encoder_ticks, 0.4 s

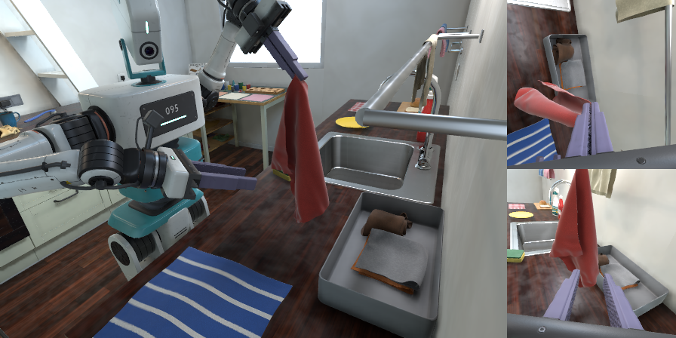R joints 103 75 -97 117 130 -31 -38, 501 -145 1165, 46 80 -37, 87 -50 0, 40. L joints 150 14 -112 84 -68 73 -25, 537 35 1337, 67 -4 -74, 75 3 67, 2. Torso joints 398. Base. Camera 823 -566 1444, -52 73 -44, 83 55 -6
3219,2907,945,3380,3529,1692,1620,40,3758,2207,769,2998,1270,2879,1760,2,398,0,0,2048

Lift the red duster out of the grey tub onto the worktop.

3219,2907,945,3380,3529,1692,1620,40,3758,2206,769,2998,1269,2880,1759,0,398,0,0,2048
